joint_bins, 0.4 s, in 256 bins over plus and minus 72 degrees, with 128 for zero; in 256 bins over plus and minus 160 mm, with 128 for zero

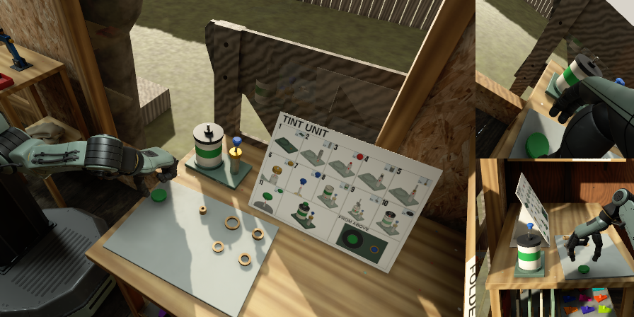R joints -4 20 95 39 -101 -63, 584 166 81, 1 4 -100, 17 98 4, 65, tips 19 14 149, 31 98 150, 9 98 150, -13 48 80. Torso joints 627. Camera 1011 -292 770, -26 67 -70, 91 41 5

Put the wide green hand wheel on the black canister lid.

128 127 126 128 130 126 143 128 128 128 128 128 128 128 128 128 128 128 128 128
